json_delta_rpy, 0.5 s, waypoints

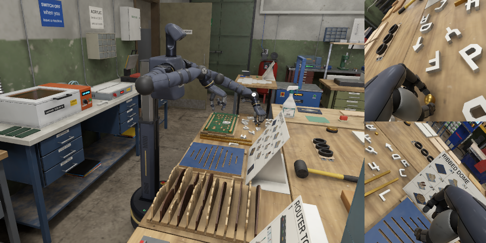R 426 -290 271, 0 0 -100, 96 29 0, 19, tips 15 23 125, 15 71 125, 6 44 74, -10 40 66, -21 39 59. L 653 278 17, 2 -3 -100, -59 81 -4, 8, tips 15 -28 124, 16 -59 125, 7 -44 68, -10 -40 60, -21 -40 55. Base. Camera 620 -1650 653, -27 91 -32, 96 29 2

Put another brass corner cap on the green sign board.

{"right": {"position": {"x": 0.0, "y": 0.2, "z": 0.2}, "thumb": {"thumb_x": 0.2, "thumb_y": -0.6, "thumb_z": -0.8}, "index": {"index_x": -0.2, "index_y": -0.4, "index_z": -0.1}, "middle": {"middle_x": -0.1, "middle_y": 0.3, "middle_z": -0.2}, "ring": {"ring_x": -0.2, "ring_y": -0.3, "ring_z": -0.2}, "little": {"little_x": 0.5, "little_y": 0.0, "little_z": -0.3}}, "left": {"position": {"x": -41.4, "y": 18.7, "z": 55.5}, "rotation": {"roll": -0.2, "pitch": -0.5, "yaw": -10.0}, "grip": 0.00, "thumb": {"thumb_x": 0.9, "thumb_y": -11.6, "thumb_z": -3.1}, "index": {"index_x": 1.7, "index_y": 12.1, "index_z": -4.3}, "middle": {"middle_x": 0.1, "middle_y": -0.1, "middle_z": -5.5}, "ring": {"ring_x": 0.0, "ring_y": -1.0, "ring_z": -3.6}, "little": {"little_x": -0.1, "little_y": 0.0, "little_z": -2.5}}}
